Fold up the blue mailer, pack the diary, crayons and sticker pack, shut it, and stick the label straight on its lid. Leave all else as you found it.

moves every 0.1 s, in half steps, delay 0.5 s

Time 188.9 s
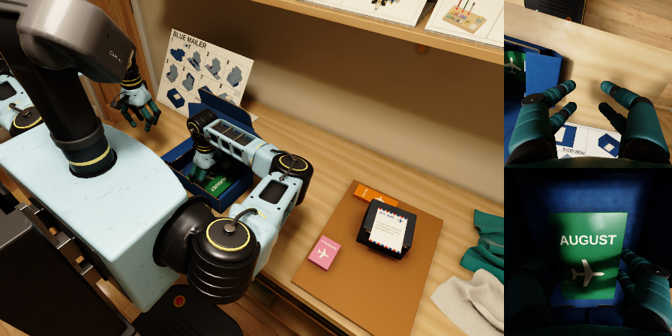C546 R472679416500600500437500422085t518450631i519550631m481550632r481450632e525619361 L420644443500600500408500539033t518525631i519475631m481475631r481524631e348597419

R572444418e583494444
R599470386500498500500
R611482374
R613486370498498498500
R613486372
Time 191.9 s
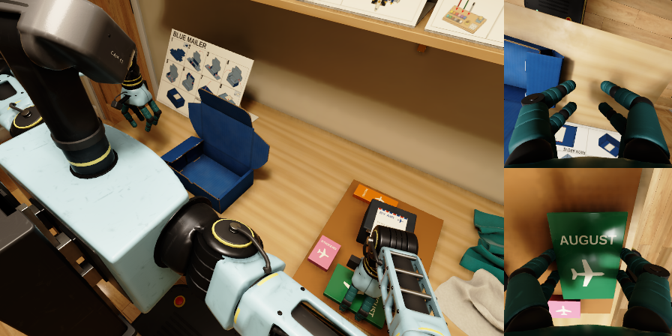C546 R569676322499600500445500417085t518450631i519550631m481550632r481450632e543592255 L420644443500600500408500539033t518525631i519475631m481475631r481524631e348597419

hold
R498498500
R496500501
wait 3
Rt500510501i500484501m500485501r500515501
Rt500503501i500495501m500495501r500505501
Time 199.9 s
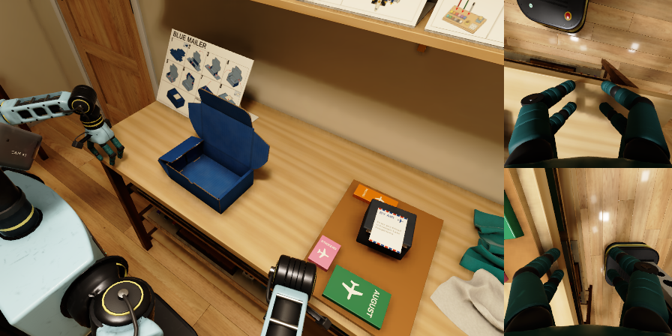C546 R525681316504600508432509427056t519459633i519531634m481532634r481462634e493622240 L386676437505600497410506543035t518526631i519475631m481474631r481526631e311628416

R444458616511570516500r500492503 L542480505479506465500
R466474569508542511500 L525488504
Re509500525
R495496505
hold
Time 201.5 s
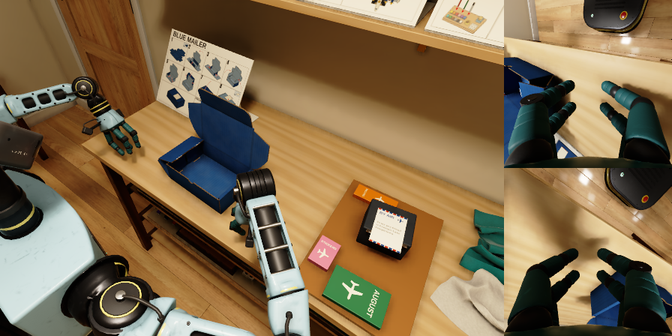C546 R504665363498598522401495512026t519479631i519521631m481521631r481479631e519632279 L403668439545584469427554541036t518526631i519474631m481474631r481526631e312628418

R412542620504506522500 L575514490474506458500
R440588594498498535500 L579520486474506458500
R469620565494496544500 L576522484477506462500
R494610532493498542500 L555516488485504472500
R505580507496498533500 L531508492
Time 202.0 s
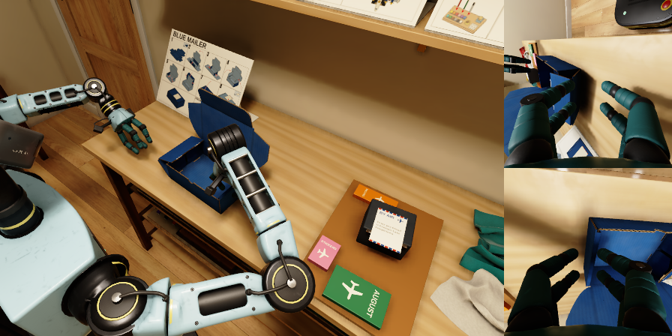C546 R492657389501596527416486553026t519479631i519521631m481521631r481479631e519631311 L414665439561565455445576535036t518526631i519474631m481474631r481526631e317629422

R506546497498500521500
R503524495 L501500496499498496500
R501512496
hold
R500510498t500498501
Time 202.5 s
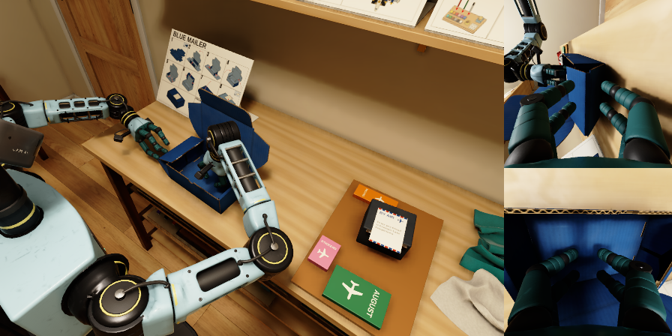C546 R477671410482595525424470557026t519479631i519521631m481521631r481479631e512640326 L430668437573536442471593521036t518526631i519474631m481474631r481526631e327633428

Rt500497501r500497501
hold
Rt500496501
Rr500496501
Rt500495502r500495502e502494498 Le505492503
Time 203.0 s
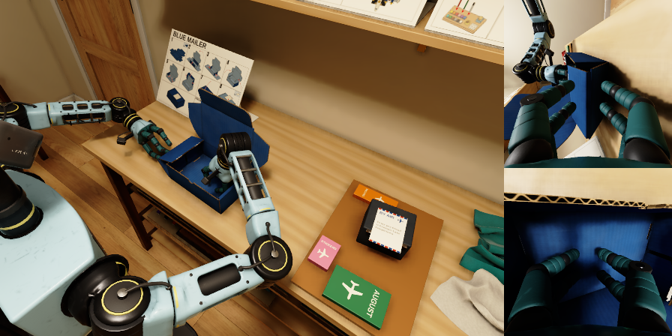C546 R478678410471593523428463558024t519481630i519521631m481521631r481481630e512644325 L432668436575531441476595519036t518526631i519474631m481474631r481526631e328634429

R500510498e501490496 Le507486503
Rt500495502r500495502e499488496 Le509482504
R500512498t500495502r500495502e499488496 Le509480504
Rt500494502e497486494 Le509476504
Rr500494502e497482494 L502502498e511472504
Re495478493 Le513468504
Rt500494501e495476493 L500502500500500502500e515466505
Re495474493 L500500500e515464505
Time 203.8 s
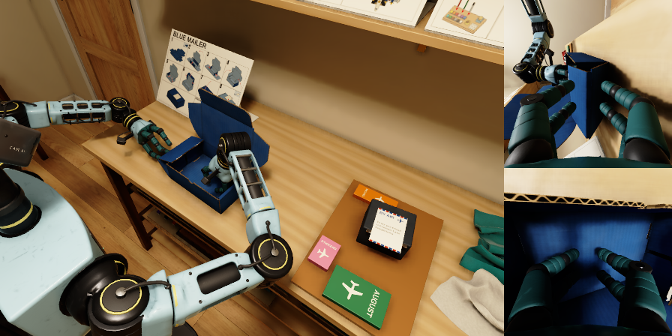C546 R478678410471593523428463558024t519480631i519521631m481521631r481480631e512642325 L432668436575530441476595519036t518526631i519474631m481474631r481526631e329632429

Rt500494501e495474495 Le515464505
Rr500494501e495476495 Le515468503
Re493476495 Le515470503
Rt500493502e491474496 Le517468503
Rr500493502e491472497 Le517466503
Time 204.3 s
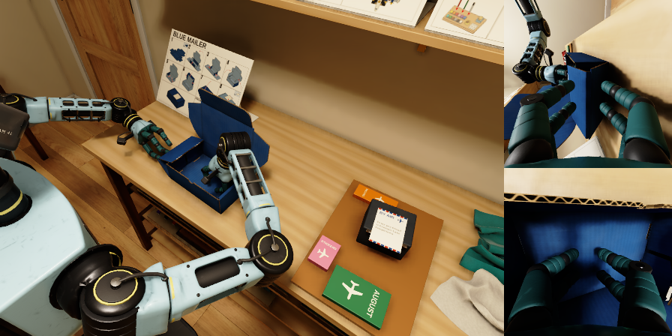C546 R478678410471593523428463558025t519480631i519521631m481521631r481480631e511637324 L432668437575530441476595519036t518526631i519474631m481474631r481526631e331626430

Re491474497 Le517468503
Re493478497 Le514474501
R502512498e493484497 L502498498e513480502
Re494488499 Le510484500
hold
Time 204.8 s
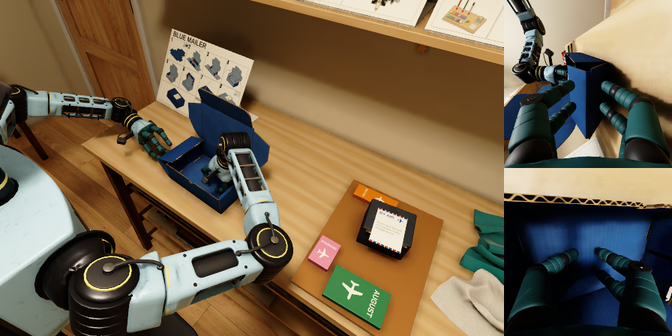C546 R478678410471593523428463558025t519480631i519521631m481521631r481480631e510630323 L432668437575531441476595519036t518526631i519474631m481474631r481526631e334619430

hold
hold
hold
R502518498 L515496491500502500500
R501522496 L527494483500504500500
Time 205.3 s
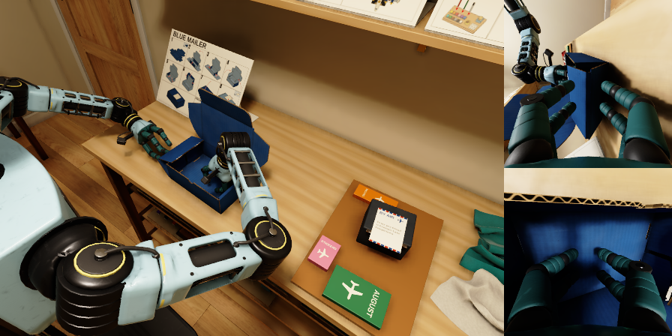C546 R478678410471593523428463558026t519479631i519521631m481521631r481479631e509625323 L432668436575531441476595519036t518526631i519474631m481474631r481526631e336614431

L535488477502504502500
R502522498 L532482476
R500522498t500491502r500491502 L529478479503500504500
Rr500490503 L527478479503500504500
Rt500490502 L527482479503500506500
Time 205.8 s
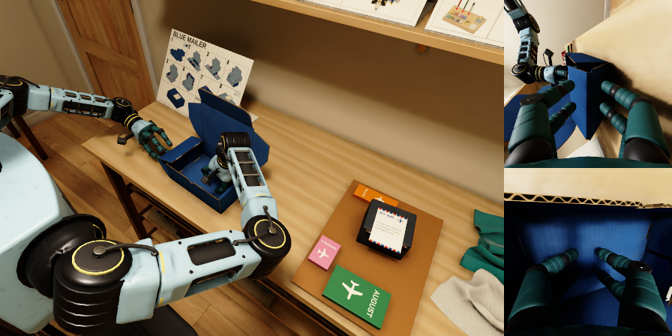C546 R478678410471593523428463558025t519480631i519521631m481521631r481480631e509624323 L433668436574531441476595519036t518526631i519474631m481474631r481526631e337613431

Rr500489503 L525486479505500505500r500499501
Rt500489503 L521490484507500507500
L516494487510500512500
Rt500488503r500488503 L516496489524500530500t501499500
L518500487537502548500
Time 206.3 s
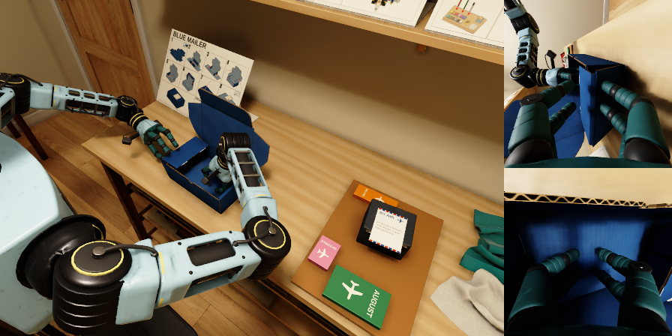C546 R478679410471593523428463558024t519481630i519521631m481521631r481481630e509624323 L439665431573534440474594521036t518526631i519474631m481474631r481527631e339612432

Re496510499 L520502484550502562500e548406518
Rt500488503r500488503 L520506484557500569500r500498500
L516508489555498565500r500499499
Rt500487503r500487503 L513510494549498556500
Rr500487503 L511510496541498549500t499500500
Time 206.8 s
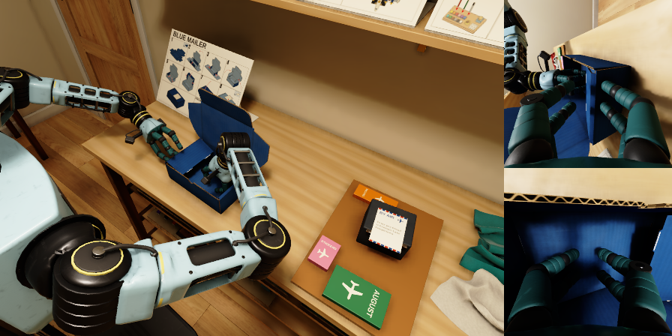C546 R478678410471593523428463558024t519481630i519521631m481521631r481481630e509624323 L443663428570544443466590528036t518526631i519474631m481474631r481527632e340609433

Rr500487503 L511512496539500546500
Rr500487503 L511522494542500553500
Rt500487503r500487503 L513530494550500560500t500500501
Rr500486503 L511536494549500558500
Rt500487503r500486503 L509536494544500551500
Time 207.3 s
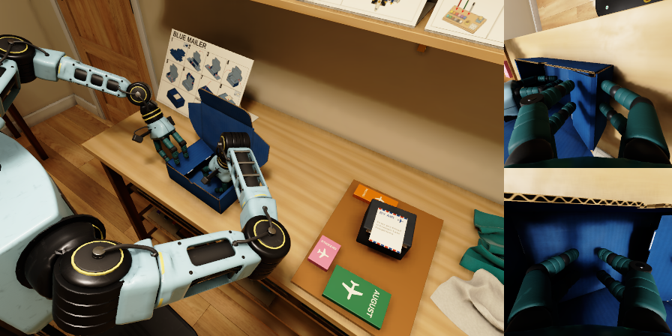C546 R478678410471593523428463558025t519480631i519521631m481521631r481480631e509625323 L445666426538587469433549555036t519526631i519474631m481474631r481526631e353590436

Rr500486504 L508534497531500537500
Rt500486504 L506530497521500525500
Rt500486503 L502522498513500514500t500500499
hold
Lr500499501
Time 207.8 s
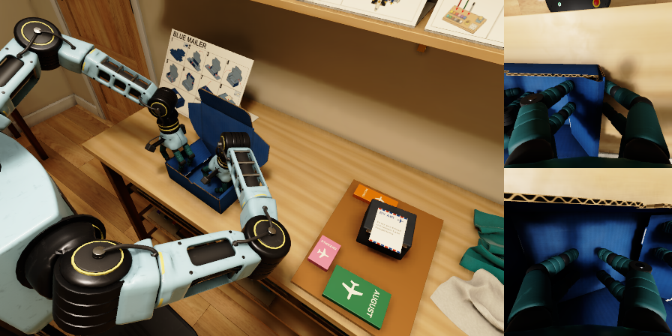C546 R478678410471593523428463558025t519480631i519521631m481521631r481480631e509625323 L446671425505600495423507563036t518526632i519474631m481474631r481526631e378578431

Rr500485503
hold
hold
Rt500486502
Rt500485502 L502502502m500500499
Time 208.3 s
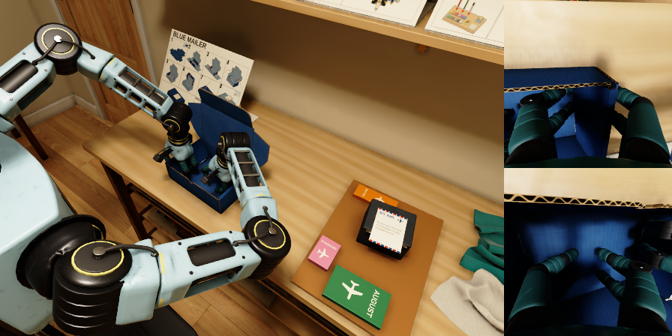C546 R478678410471593523428463558025t519480631i519521631m481521631r481480632e509624323 L447676425487598511424483562036t518526631i519474631m481474631r481526631e392578425

Rr500485502 L503504504r500499499
Li500501500
Rr500485502
L502502502m500500501
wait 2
Lt500495500m500505500
L500500502r500501500
L498500502t501500500m500501500r500499500
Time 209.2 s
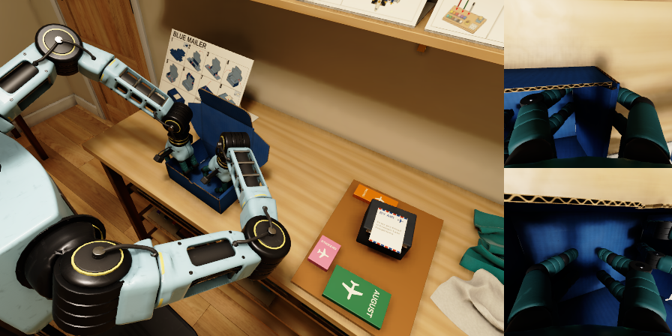C546 R478678410471593523428463558026t519479631i519521631m481521631r481479631e509625323 L447677425487598511424483563036t518526631i519474631m481474630r481526631e392578425

L497500505t500495499i500509498m500509498r500491498e491506508
L495500505t500490496i500518494m500517494r500482494e488510510
L495500505t500486495i500523492m500523491r500477492e486510511
L495500505498500498500i500516494m500516493r500481493
L496498503497500496500t500488497i500511497m500512496r500481493
L498498502495500495500m500508498r500483493
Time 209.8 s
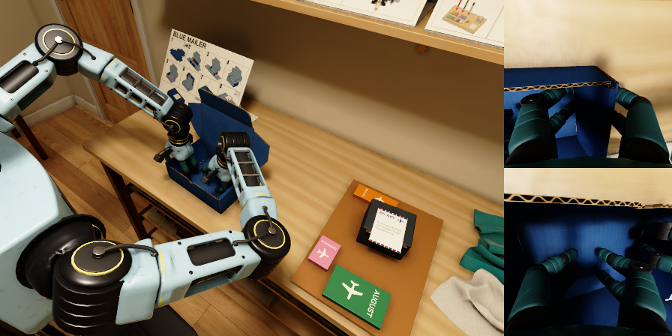C546 R478678411471593523428463558026t519479631i519521631m481521631r481479631e509625323 L447676425487598511424483563033t519524631i519475631m481475631r481525631e392578425

L496498503493500493500i500508498
Rt500487502 L498498502490500490500
L496500503487500486500r500486494
L498500502487500484500i500509496m500509496
L498500502489500486500i500510496
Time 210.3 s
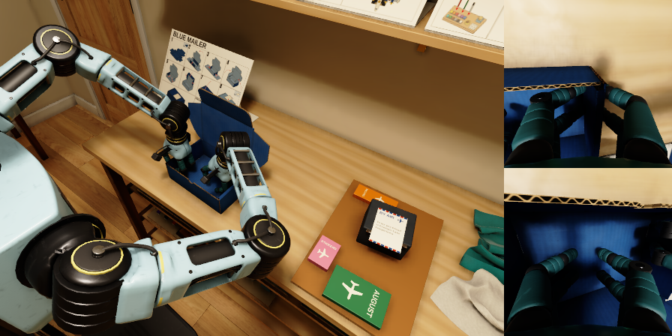C546 R478678411471593523428463558027t519478631i519521631m481521631r481478631e509624323 L445677427488599511424484563007t519514628i519491626m481491626r481514628e389580427

L498500502492500489500
Lm500510496
Li500511495
Rt500487503
hold
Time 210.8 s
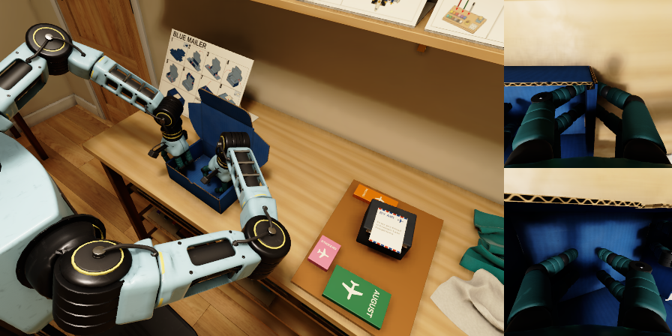C546 R478678411471593523428463558026t519479631i519521631m481521631r481479631e509624323 L445676427497600503423496563005t519511628i519490628m481490628r481511628e383580430

hold
R494510499 Lt500497499i500507497m500507497r500491496
R486492503502502500500 L500502500t500499500i500505498m500504499r500494498
R481458508r500486503 Lt500501500i500503499m500502499r500496498
R479428508r500490502 Lt500501500i500501499m500501500r500497499
R485430507t500501500r500503500 Lt500501500i500500499m500500501r500498499
Rt500510498r500511498 Li500499500m500499500r500499499
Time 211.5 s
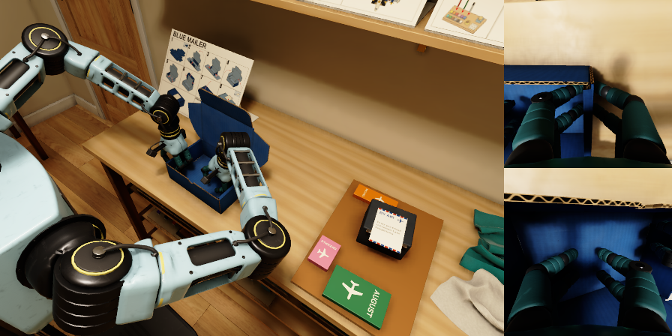C546 R478678410471593523428463558026t519479631i519521631m481521631r481479631e509625323 L445676427500600500423500563005t519511628i519490628m481490628r481511628e380581431

Rt500511497r500512497 Lt500501500
Rt500508498 Lt500499501i500503500m500504499r500497500
R500498498
L500500498
hold
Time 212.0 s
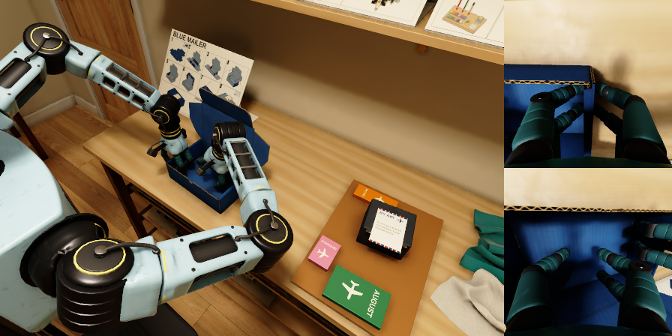C546 R475669412471593524428463559038t518467634i519521631m481521631r481467634e509622325 L445676428500600500423500563007t519513628i519489628m481489629r481511628e379581431

R498496498500500502500t500505500i500496500m500496500r500505500
R492472503506500509500
R488448510513500518500t500505500i500496500m500496500r500505500 Lm500502499
R485436519523500524500t500505500i500496500m500496500r500505500
R486438525528502530500t500505500i500496500m500496500r500505500
R492456532530506533500t500505500i500496500m500496500r500505500
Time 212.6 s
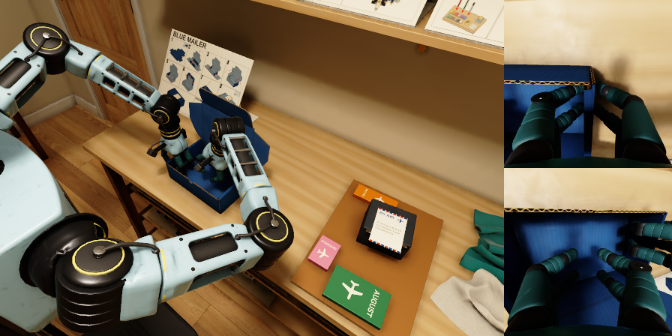C546 R474667412471593524428462558026t519479631i519521631m481521631r481478631e509621325 L445676427500600500423500563007t519513630i519489629m481489629r481512629e380581431

R497472537531508535500t500505500i500496500m500496500r500505500
R500488543531510537500t500505500i500496500m500496500r500505500
R496496547531510535500t500505500i500496500m500496500r500505500
R483504554528508530500t500505500i500496500m500496500r500505500
R466510561522508522500i500496500m500496500r500505500
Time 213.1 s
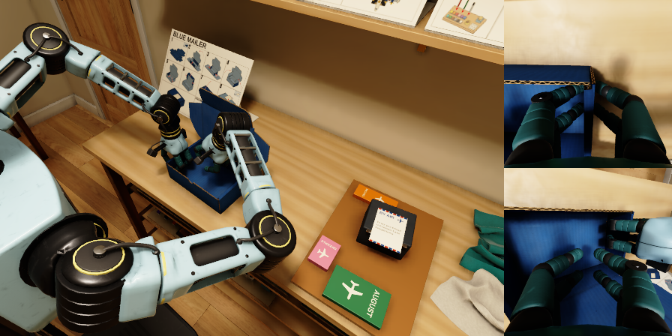C546 R472658415460585534434448554013t518487631i519515631m481515631r481486631e510621323 L445676427500600500423500563007t519513630i519489629m481489629r481512629e380581431

R453516563515506514500i500496500m500496500 Li500501500
R442518563507504507500i500495500m500496500
R438518560t500503499i500497499m500498499r500503499
R439518556t500505498i500495498m500495498r500506498 Li500502499
R454514539t500504498
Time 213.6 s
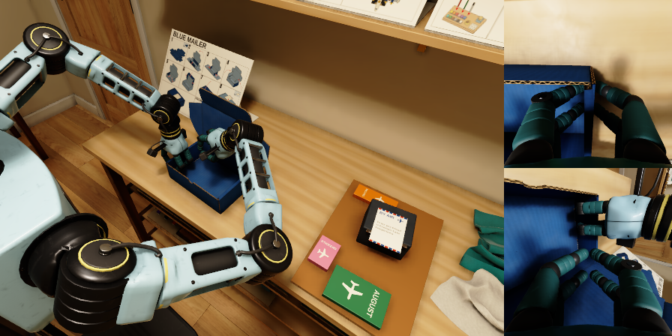C546 R471654424445566551451425545000t518493631i519510631m481510631r481492631e508628321 L445676427500600500423500563007t519513630i519489629m481489629r481512629e380581431

hold
hold
Rt500504498r500505497
hold
hold
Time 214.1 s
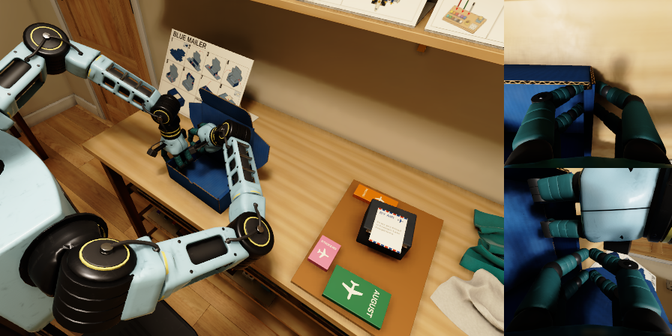C546 R460658439441557557459418540000t518495632i519508632m481508631r481495632e500631331 L445676428500600500423500563007t519513630i519489629m481489629r481512629e380581431

R500512498
R500524498t500503499 L500502498
R500528498 L500504498
R500526498 L500506498
R500522498t500503498m500496498
R500522498t500506496i500489494m500489495r500511495 L500508498m500502500
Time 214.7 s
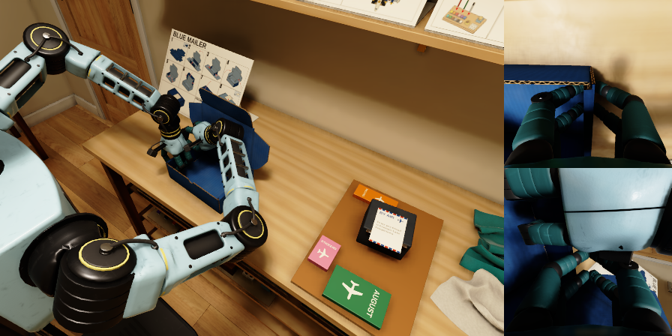C546 R457659441442557558459418540000t518496631i519508631m481508631r481495631e498631334 L445677428500600500423500563007t519512630i519489629m481489629r481512629e380581431

R498526500t500515491i500473484m500474484r500524485 Li500501500
R498528500t500522485i500461471m500462471r500533473 L500508498
R498530500t500521485i500460470m500461470r500533473 L500508500
R498532500r500531474 L500508500
Rt500517488i500459469m500460469r500529476
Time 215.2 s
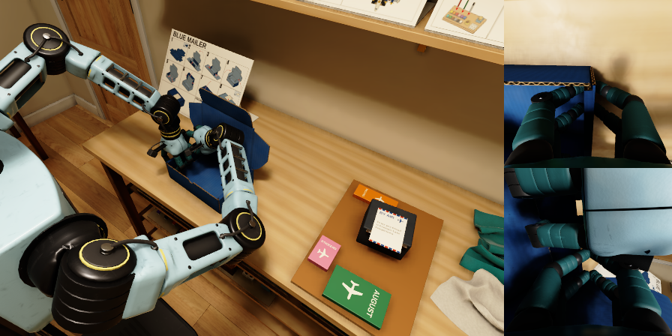C546 R457663441442557558459418539000t518497630i519509632m481509631r481497630e497633333 L445677427500600500423500563007t519513630i519489629m481489629r481512629e380581431

Rr500528477
R496524501 Lr500496498
hold
Rr500527478
Lr500496499
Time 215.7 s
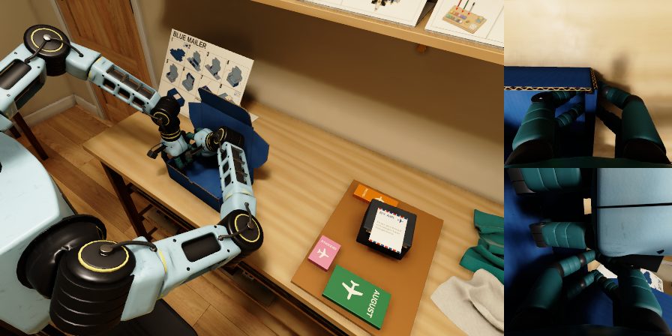C546 R457665441441557558459418539000t519504626i519511632m481511632r481503626e496634333 L445678427500600500423500563007t519513630i519489629m481489629r481512629e380582431

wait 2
R496510501
R496494501
R496480501
R496468501
R496462499
R497464496t500519487
R499476496
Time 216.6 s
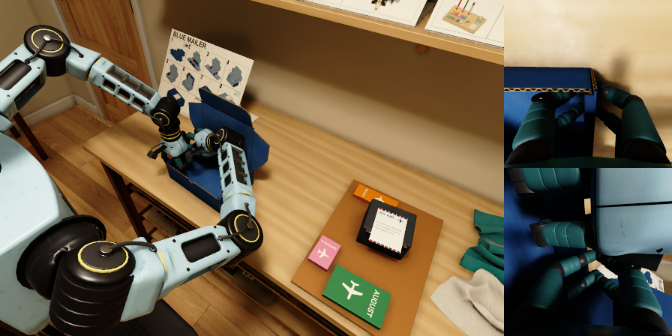C546 R457665441441557558459418540000t518504626i519512632m481511632r481504626e496634334 L445678427500600500423500563007t519513630i519489629m481489629r481512629e380582431

R500488498
hold
Rt500516489i500463473m500462472r500524480
Rt500511493i500470481m500470481r500517487
Rt500505497i500479489m500479488r500509494
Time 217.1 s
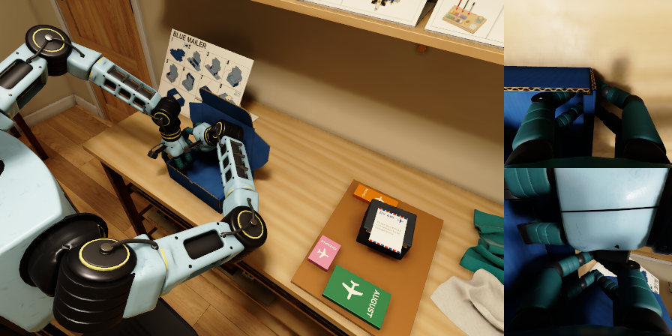C546 R457660441442557558459418540000t518502627i519510632m481511632r481504626e498632334 L445678427500600500423500563007t519513630i519489629m481489630r481512629e380582431

Rt500499500i500489495m500489494r500500499
Rt500495501i500496498m500495498r500494502
Ri500497498m500496498
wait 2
R501498496
Rt500496502i500499501m500499501r500496502
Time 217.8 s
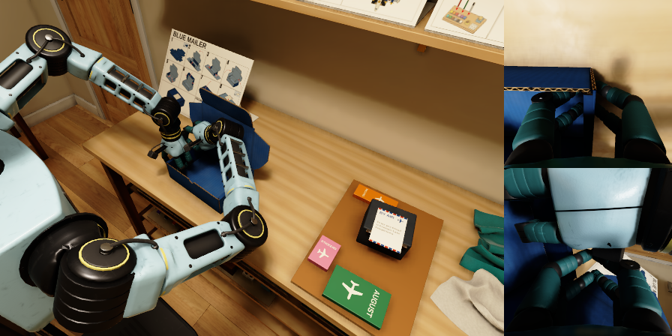C546 R457659442442557557459418540000t518498628i519510632m481511632r481501627e498631334 L445678427500600500423500563007t519513630i519489629m481489630r481512629e380582431

Rt500497502
R500500498m500498501
Rt500501500i500498500m500497500r500500501
Rt500507495i500486492m500485492r500511493
R498502498t500517489i500472481m500471480r500526482
R496510499t500519488i500470478m500469477r500529479
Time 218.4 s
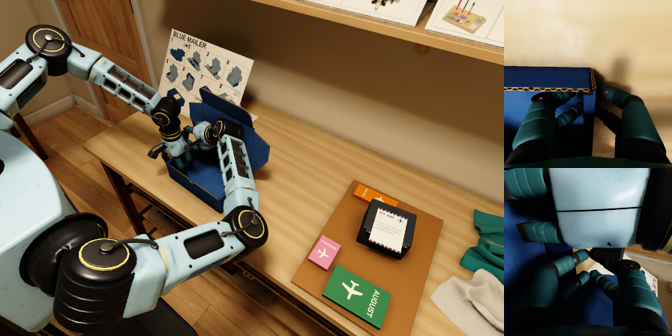C546 R457659441442557557459418540000t518493630i519509631m481509632r481494630e498631334 L445678427500600500423500563007t519513630i519489629m481489630r481512629e380582431

R494516501498500502500t500512493i500479487m500479486r500519487
R496520501t500505498i500489494m500489493r500510494
R498520498t500498500i500499499m500499498r500500499
R498520498t500497501i500501500m500501500r500498500
R498518498
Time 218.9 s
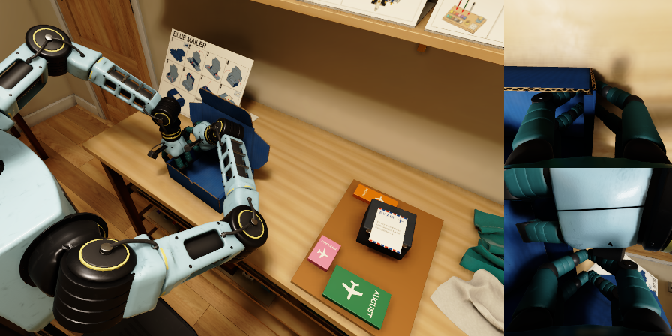C546 R457659441442557557459418540000t518495628i519505630m481505630r481495629e498631334 L445678427500600500423500563007t519513630i519489629m481489630r481512629e380582431

R500518498
R500522498t500507497i500484491m500484491r500513493
R498526498t500515491i500470479m500470479r500525483
R498524498t500518488i500464471m500464471r500530477
Rt500516490m500463471r500528479
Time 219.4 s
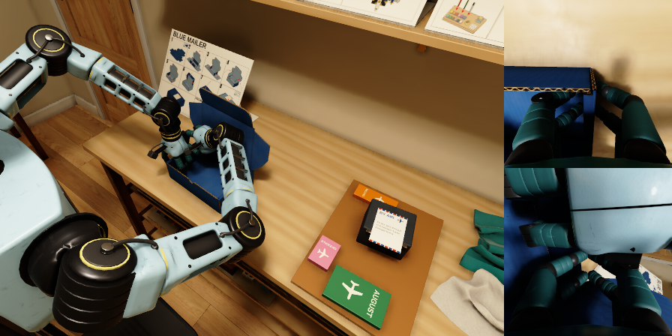C546 R456663442441557557459418540000t518493628i519506630m481507630r481493628e496632334 L445678427500600500423500563007t519513630i519489629m481489630r481512629e380582431

Ri500463471r500526481
R498516500500500498500t500514492r500526482
Ri500462471m500462471
Rt500514492
Rt500514492m500461470
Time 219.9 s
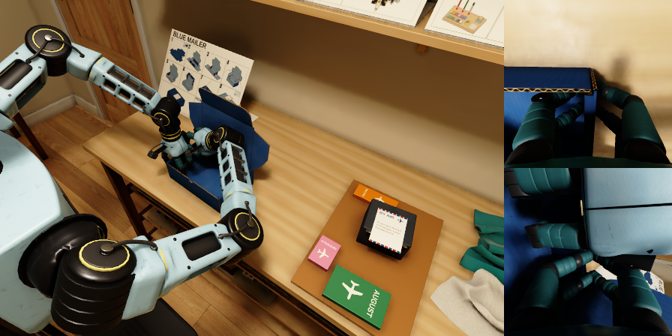C546 R457665441441557557460418540000t518501624i519508630m481508630r481500624e496633334 L445678427500600500423500563007t519513630i519489629m481489630r481512629e380582431

Rt500515492i500461471r500526481
R496512501t500514492m500461470r500525482 Li500501500r500497499
R496496501t500505498i500471482m500471481r500515491 Lm500501500r500499500
R498476500t500487504i500495495m500495495r500492502 L500498498t500501500i500499500m500499500r500501500
R499460496t500477506i500514500m500514500r500476506 Lt500504500i500496500m500496500r500503500
R506450489t500477505i500517501m500516500r500475506 L498496498t500506500i500494500m500494500r500505500
R525450467502504500500t500482503i500516502r500481504 L498494498t500509501i500489501m500489501r500511501
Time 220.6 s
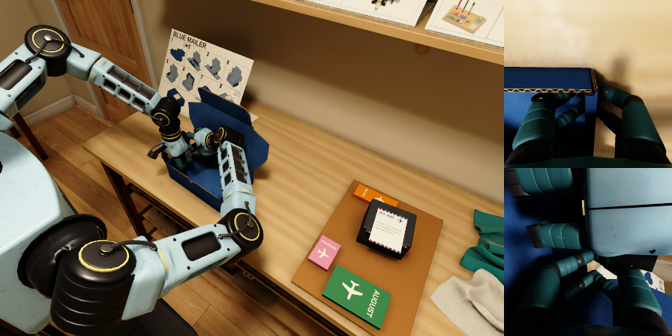C546 R457665441441557557460418540000t518502625i519509631m481509631r481502625e496633334 L445678427500600500423500563007t519513630i519489629m481489630r481512629e380582431

R547458443502506500500t500491501 Lt500508501i500490501m500490501
R559468422500508500500t500497500r500496500 Li500492501m500492501r500507501
R561478410500510500500 L500496498
R554484405500512500500t500501500 L500494498
R549488400498512498500 L500494498t500501500
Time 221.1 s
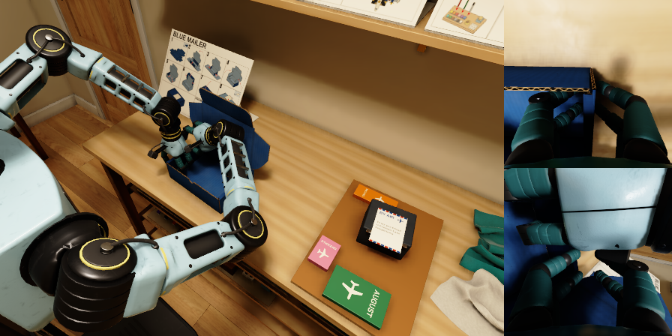C546 R457659441441558557459418541025t518479631i519520631m481520631r481481631e498631334 L445678428500600500423500563016t519517630i519485629m481485630r481516630e380582431

R547492400490508492500 L500492498r500501500
R549494402483504483500 L498490498
R547498414473498472500 L498476498
R546500427463492466500 L498462498
R542502440459490463500 L498446498
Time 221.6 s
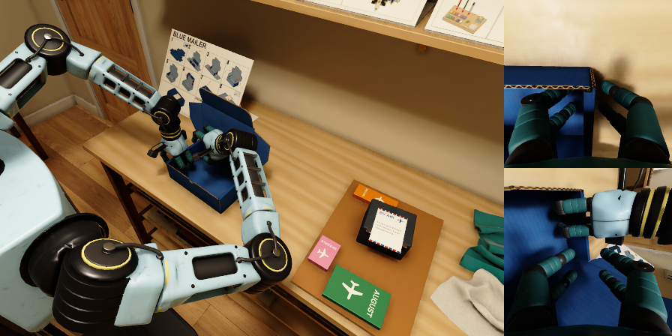C546 R468654427446557561462418543035t518474631i519525631m481525631r481475631e508630317 L445678427500600500423500563032t519524631i519476630m481476631r481524631e380581431

R541500446456488459500 L498438500
R539500448456486459500 L500434500
R539500448456486457500 L498434500
R539502446456486457500 L491440506
R539502446456488457500 L482446511
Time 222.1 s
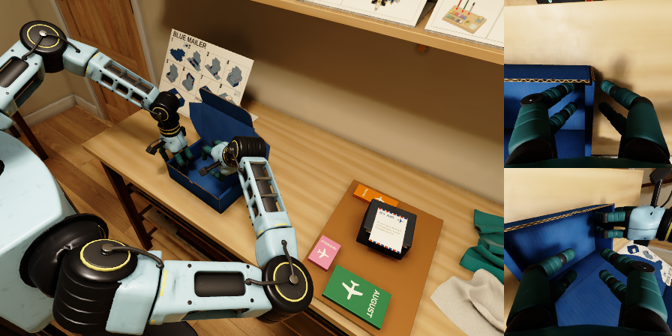C546 R478653407456572554453430554034t518475631i519525631m481525631r481475631e515624303 L445674427500600500423500563033t519525631i519476630m481476631r481525631e379580431

R539502448458488457500 L468460524
R536502453458488459500 L461472530
R526500465470492471500 L468484524
L482494513
R504498491493498493500 L493498505500500502500
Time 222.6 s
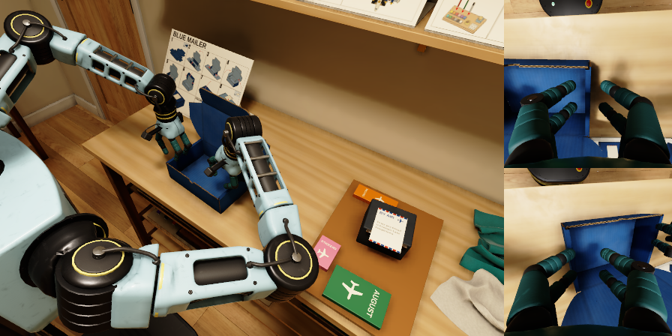C546 R488654394479595523430469565034t518475631i519525631m481525631r481475631e517616308 L444660428500600500423500563033t519525631i519476630m481476631r481525631e374574430

hold
hold
hold
hold
hold
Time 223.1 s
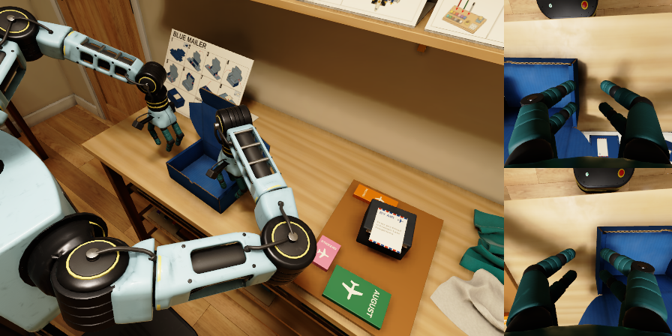C546 R494655387499600501423498564034t518475631i519525631m481525631r481475631e517611313 L439655433501600500423501563033t519525631i519476630m481476631r481525631e367572431

R498500498 L497496496
hold
hold
R498500498
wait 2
R480502514 L519498491491498483500t500496500i500504500m500504500r500496500
